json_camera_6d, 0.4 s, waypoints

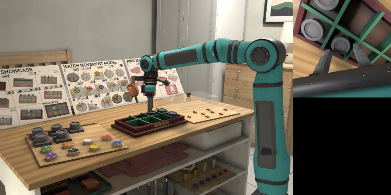R 19 51 1517, -1 97 24, -10 23 -97, 53. Base. Camera 485, 1 -97 -23
{"arm": {"position": [0.019, 0.051, 1.517], "rotation": [0.995, 0.029, -0.091, -0.095, 0.235, -0.967], "gripper": 0.053}, "base": [0.000, 0.000, 0.000]}

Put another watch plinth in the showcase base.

{"arm": {"position": [-0.120, 0.062, 1.458], "rotation": [0.986, 0.048, -0.160, -0.167, 0.233, -0.958], "gripper": 0.053}, "base": [0.000, 0.000, 0.000]}
